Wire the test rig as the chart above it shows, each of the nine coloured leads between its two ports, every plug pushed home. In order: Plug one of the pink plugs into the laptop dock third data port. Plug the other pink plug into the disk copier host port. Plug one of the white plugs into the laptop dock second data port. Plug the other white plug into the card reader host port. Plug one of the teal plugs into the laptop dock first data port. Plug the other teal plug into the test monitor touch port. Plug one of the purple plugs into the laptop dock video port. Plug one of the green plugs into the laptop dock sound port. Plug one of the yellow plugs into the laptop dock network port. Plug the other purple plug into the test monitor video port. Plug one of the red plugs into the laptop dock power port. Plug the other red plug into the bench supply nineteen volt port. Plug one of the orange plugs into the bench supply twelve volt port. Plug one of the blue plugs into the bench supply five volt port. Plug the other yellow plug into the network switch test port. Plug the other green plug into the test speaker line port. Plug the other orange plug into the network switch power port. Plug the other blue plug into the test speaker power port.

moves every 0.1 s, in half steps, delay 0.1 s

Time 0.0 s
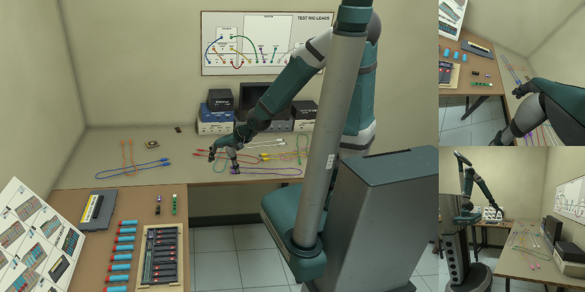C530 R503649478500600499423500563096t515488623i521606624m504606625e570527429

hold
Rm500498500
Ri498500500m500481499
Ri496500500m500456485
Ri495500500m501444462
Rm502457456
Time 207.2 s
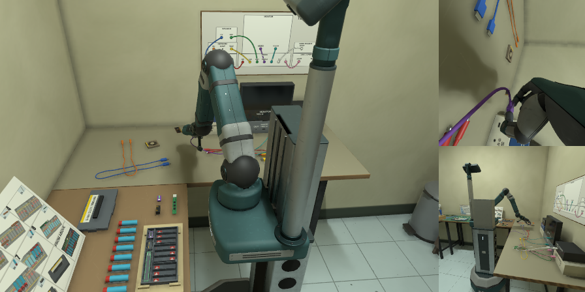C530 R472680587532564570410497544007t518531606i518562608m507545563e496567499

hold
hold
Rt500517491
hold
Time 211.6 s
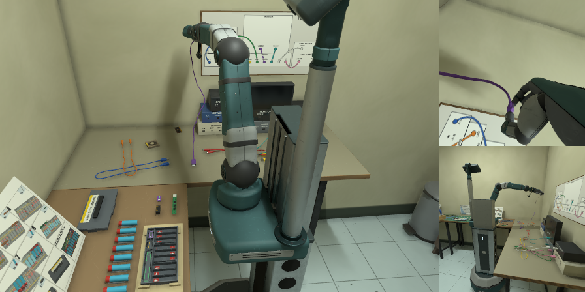C530 R473572620532541585415473545007t517531606i518562608m507545563e506554478

hold
R475506483497496500500
R450512466496490499500
R424518447494486498500
R410524436493482496500
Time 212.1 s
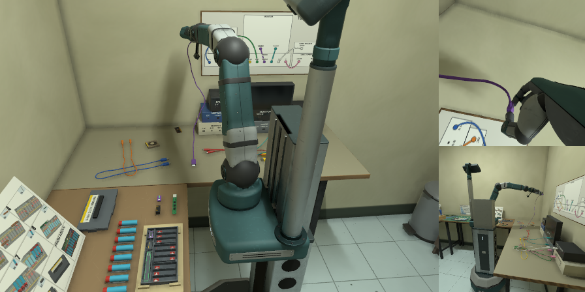C530 R468574617529542586413474542007t517531606i518562608m507545563e505553476

R401526431491480498500
R396526430491480498500t503517492
R396526430491478498500
R396528430491478495500
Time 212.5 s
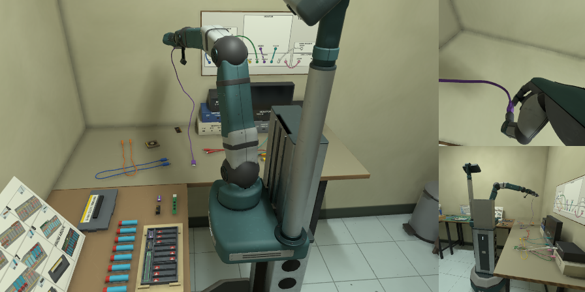C530 R449579604519546587408478532007t517531606i518562608m507545563e504551470

R396526430491478495500
R395526429493478496500
R395526429493478496500
R395528429493478496500
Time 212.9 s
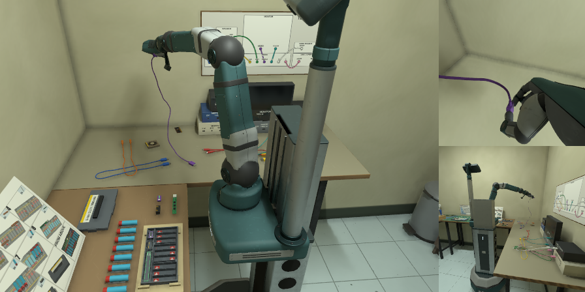C530 R428584590507550586403482519007t518531607i518562608m507545563e501551467

R395528429493478496500
R399526430493478496500
R413522439494482495500
R430518452496486496500
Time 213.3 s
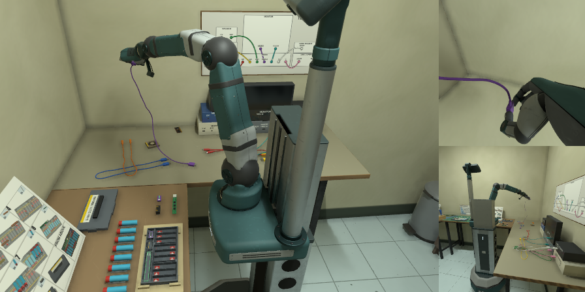C530 R407590576496554584401486505007t518531607i518562608m507545563e497552467

R459510471
hold
hold
R499500499500500500500
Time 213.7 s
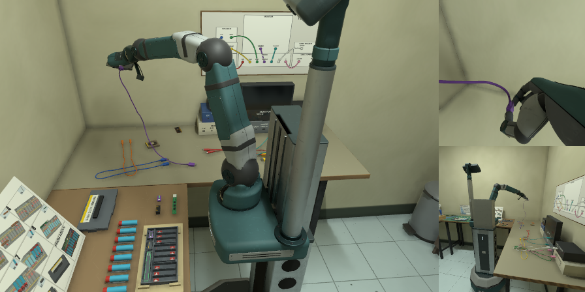C530 R398593570492556582401488499007t518531607i518562608m507545563e494553468

R499500499
hold
hold
B497500500
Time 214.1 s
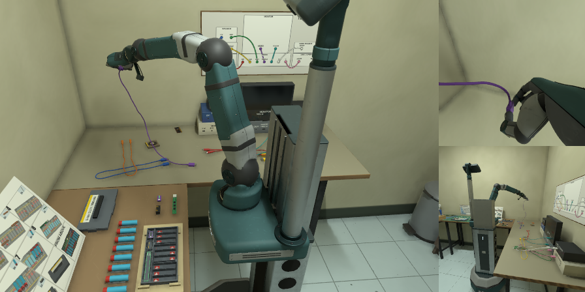C530 R398593569492556582401488499007t518531607i518562608m507545563e494553467

B492500500
B485500500
R503498500 B478500500
B471500500
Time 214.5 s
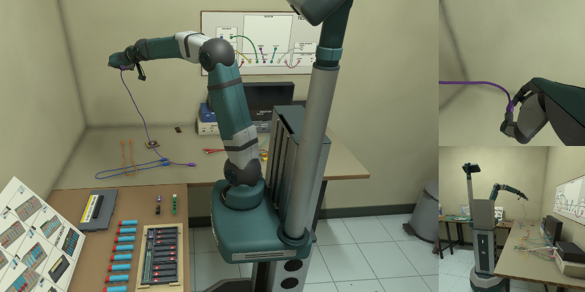C530 R401593570492556582401488499007t518531607i518562608m507545563e497553468

B465500501
B459500501
B454500501
B448500501
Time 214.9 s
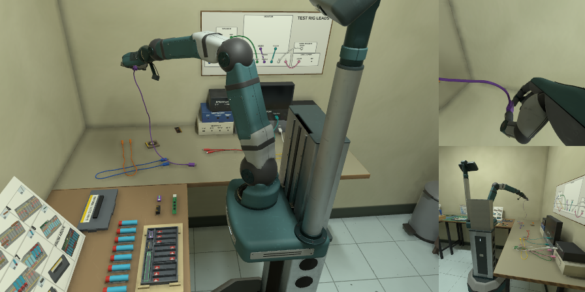C530 R414593571492556582401488498007t518531607i518562608m507545563e510553469

B443500501
B439500501
B435500501
B431500501
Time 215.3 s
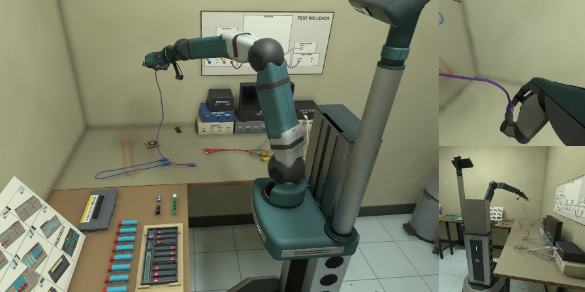C530 R436593573492556582401488498007t518531607i518562608m507545563e533553471

B428500501
B426500501
B424500501
B423500501
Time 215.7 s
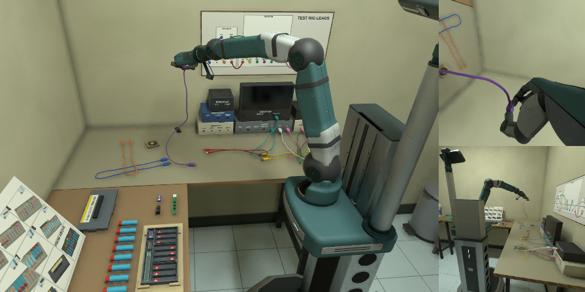C530 R465593575491556582401488498007t518531607i518562608m507545563e562553474

B422500501
B422500501
B423500501
B424500501
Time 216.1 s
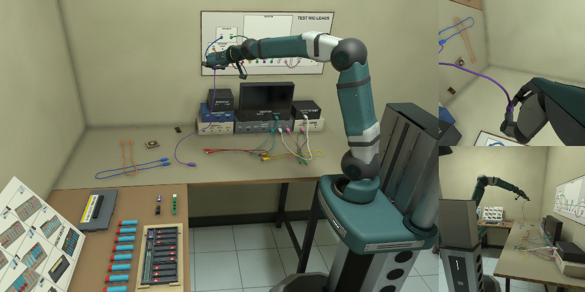C530 R497593578491556582401488498007t518531607i518562608m507545563e593553477

B426500501
Rt500517491 B428500501
B431500501
B435500501
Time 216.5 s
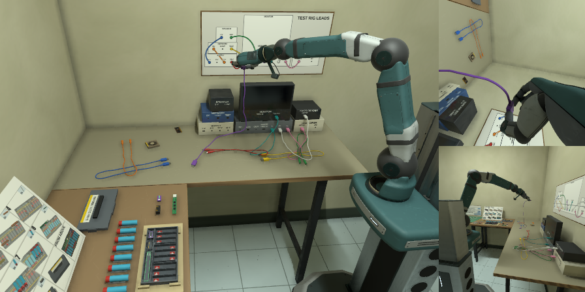C530 R527593581491556582401488497007t518531607i518562608m507545563e624553480

B439500501
B444500501
B448500501
B454500501
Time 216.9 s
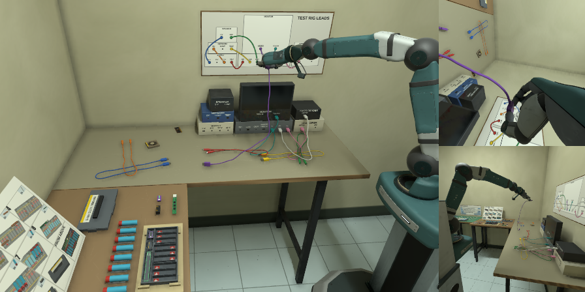C530 R552593584491556582401488497007t517532607i518562608m507545563e649553483

B460500501
B466500500
B472500500
B478500500
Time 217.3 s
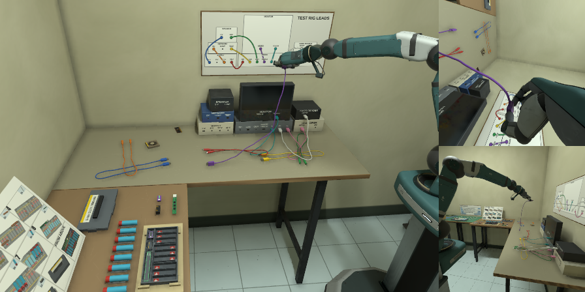C530 R569593585490556582401488497007t517532607i518562608m507545563e666553485

B485500500
B492500500
hold
hold
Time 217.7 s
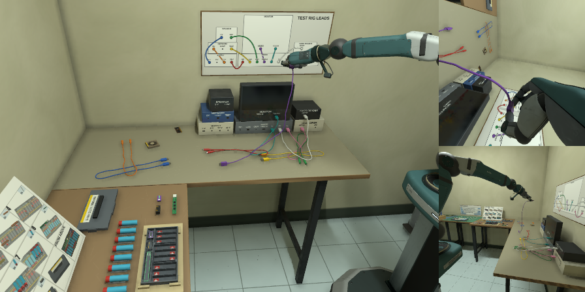C530 R576593586490556582401488497007t517532607i518562608m507545563e673553486

hold
hold
hold
hold
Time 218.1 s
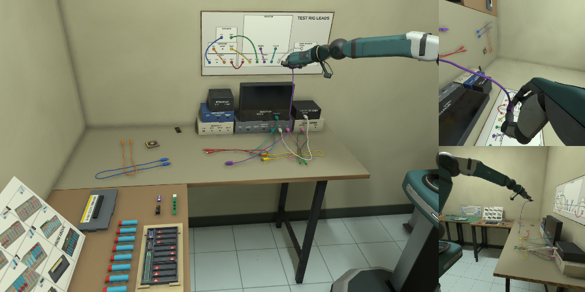C530 R575593586490556582401488497007t517532607i518562608m507545563e673553486

hold
hold
hold
hold
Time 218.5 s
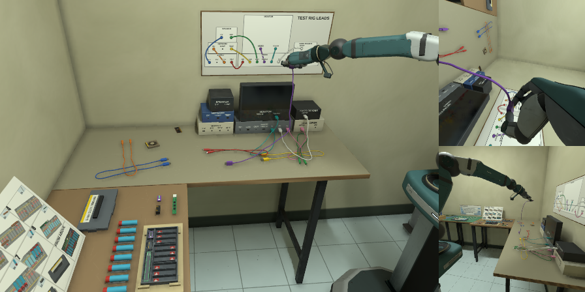C530 R575593586490556582401488497007t517532607i518562608m507545563e673553486

hold
hold
hold
R502526491499500499500
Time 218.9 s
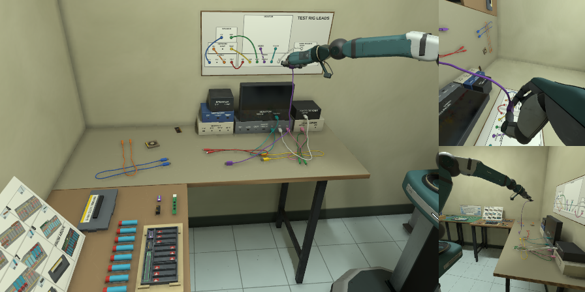C530 R575593586490556582401488497007t517532607i518562608m507545563e673553486

R503556481496498496500
R504584474494498495500
R505600470493496493500
R505608467494496492500
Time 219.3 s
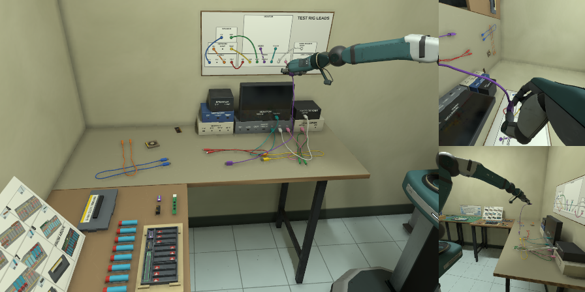C530 R576603583491558581401490496007t517532607i518562608m507545563e673553485

R506610466494496492500
R505610470493496493500
R503610476493498493500
R497612492493498493500
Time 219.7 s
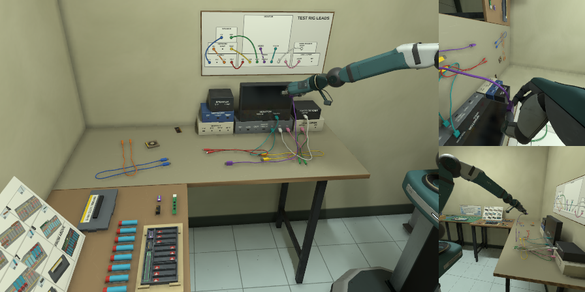C530 R577625576492562578400495494007t517532607i518562608m507545563e670554487

R491612510494500495500
R485606535496502496500
R479596554497504497500
R475584571499506499500
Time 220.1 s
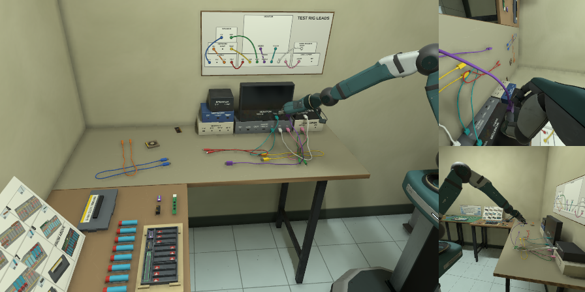C530 R576648578495566575400498495007t517532607i518562608m507545563e661560495

R472576580500506500500
R471572584500506500500
R471572584500506500500
R472568582501506501500
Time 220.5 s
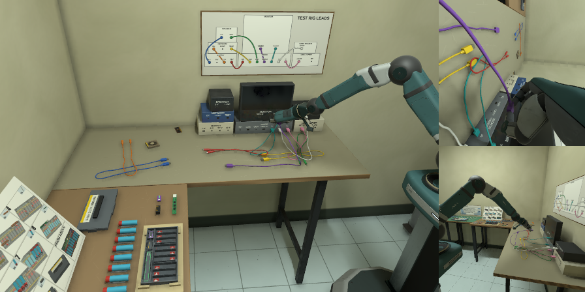C530 R571665594499566575400500499007t517532607i518562608m507545563e650573508

R475564582501506501500
R481558579501506501500
R485550575501506501500
R493540566501506501500
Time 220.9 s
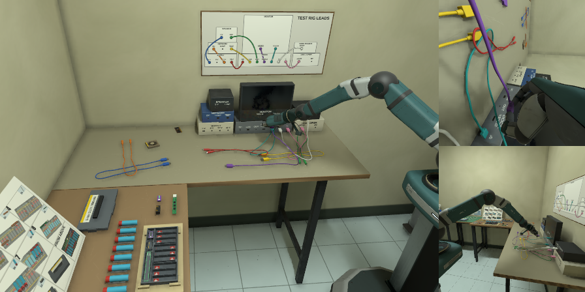C530 R566679611503566575400500504007t517532607i518562608m507545563e643591520

R496532555501504501500t502518491
R498516533
R499504513
R499498501501500501500
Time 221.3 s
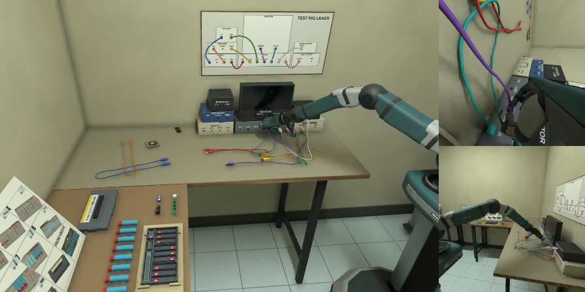C530 R566686622505566575400499507007t517532607i518562608m507545563e642603526

hold
hold
hold
R496508504
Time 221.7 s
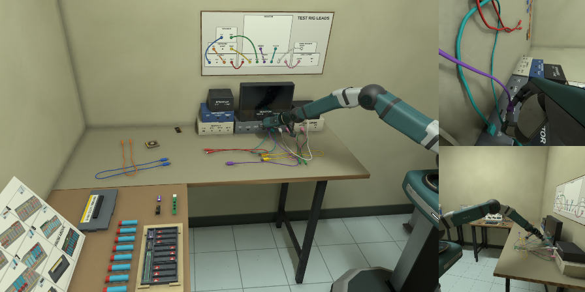C530 R565686622505566575400499507007t517532607i518562608m507545563e641603526

R491520510
R488530513500500503500
R488528513
R489528512500500503500
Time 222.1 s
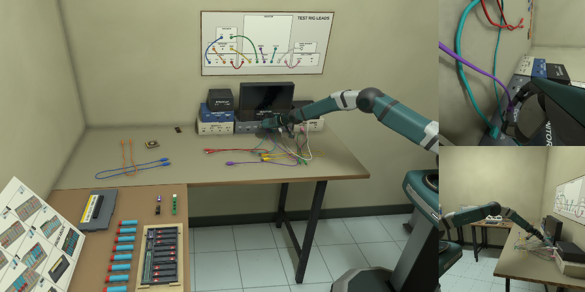C530 R564689624505566575400498508007t517532607i518562608m507545563e641607527

R489526512
R492516509501500501500
hold
hold
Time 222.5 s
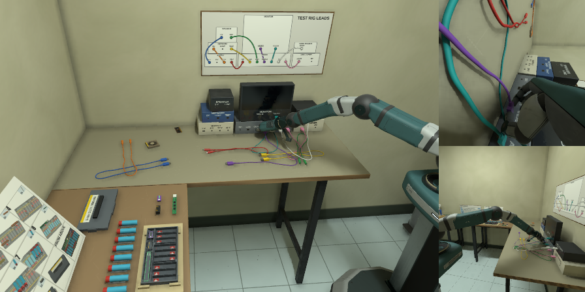C530 R562694626504566575400497508007t517532607i518562608m507545563e639614529

hold
R499502499
hold
hold
R499502499
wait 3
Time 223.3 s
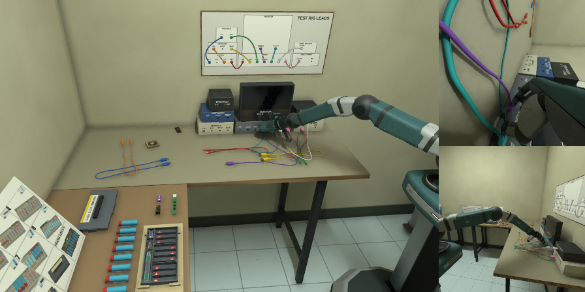C530 R562694626504565576400497508007t517532607i518562608m507545563e639614529

R497500503
R498500506
R498502509
R498500509
R498500506
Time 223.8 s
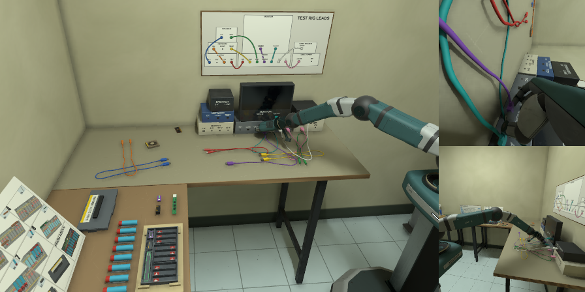C530 R562694627504565576400497508007t517532607i518562608m507545563e639616529

R498500506
R498500506
R499500507
hold
